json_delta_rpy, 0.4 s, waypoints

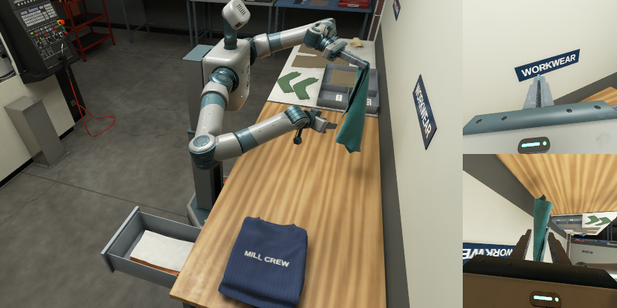R 568 -271 1227, 48 74 -47, -84 54 0, 45. L 665 -61 1404, 91 -35 -24, -36 -93 0, 5. Base. Camera 528 -1406 1941, -25 73 -63, 95 31 -2

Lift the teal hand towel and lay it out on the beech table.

{"left": {"position": {"x": 0.5, "y": 0.7, "z": 0.8}, "rotation": {"roll": 0.0, "pitch": -0.1, "yaw": 0.0}, "grip": 0.03}, "base": {"forward": 0.3, "left": 0.6, "turn_left": 0.1}}
